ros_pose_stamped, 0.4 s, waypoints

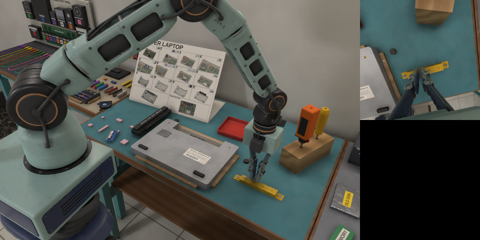R 413 -378 44, 0 0 -100, -11 -99 0, 7. Base. Camera -277 -503 709, 72 41 -56, 49 -87 -2
pose: {position: {x: 0.4130, y: -0.3780, z: 0.0439}, orientation: {x: 0.998, y: -0.058, z: -0.001, w: 0.001}}
gripper: {position: 0.0072}
base: {forward: 0.0000, left: 0.0000, turn_left: 0.000}

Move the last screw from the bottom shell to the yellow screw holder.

pose: {position: {x: 0.4129, y: -0.3779, z: 0.0406}, orientation: {x: 0.998, y: -0.057, z: -0.001, w: 0.002}}
gripper: {position: 0.0000}
base: {forward: 0.0000, left: -0.0001, turn_left: 0.000}
